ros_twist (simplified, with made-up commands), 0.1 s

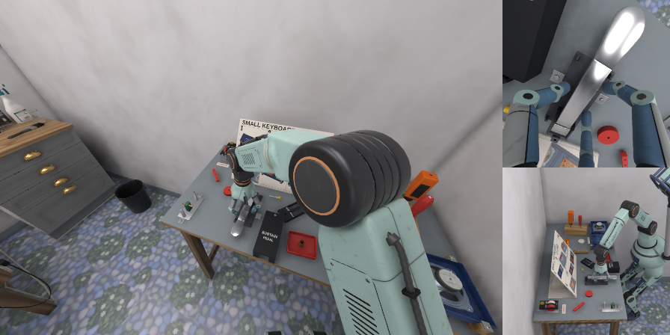R 464 238 43, -3 -1 -100, 34 94 -2, 56, tips 0 -36 147, 31 18 147, -31 18 146. Base. Camera 60 210 617, 75 0 -66, 0 -100 0

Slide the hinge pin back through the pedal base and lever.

twist: {linear: {x: 0.000, y: 0.000, z: 0.045}, angular: {x: 0.00, y: 0.00, z: 0.00}}
gripper: {position: 0.057}
thumb: {thumb_x: 0.000, thumb_y: 0.000, thumb_z: 0.000}
index: {index_x: 0.000, index_y: 0.000, index_z: 0.000}
middle: {middle_x: 0.000, middle_y: 0.000, middle_z: 0.000}
cmd_vel: {linear: {x: 0.000, y: 0.000}, angular: {z: 0.00}}
